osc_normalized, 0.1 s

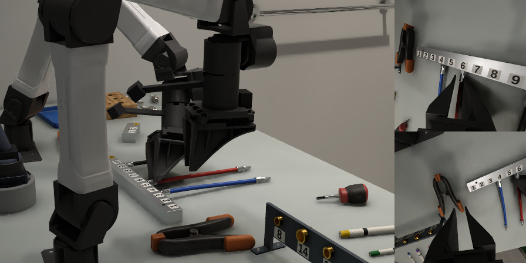R 267 -210 920, -2 0 -100, 8 100 0, 21. L 267 -25 825, -19 -51 -84, -12 86 -50, 19. Camera -97 -1124 1278, 36 88 -30, 93 -37 2

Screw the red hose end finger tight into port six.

[0.000, 0.000, 0.000, 0.000, 0.000, 0.000, 0.44, -0.001, -0.006, -0.001, 0.242, 0.045, 0.003, 0.49]
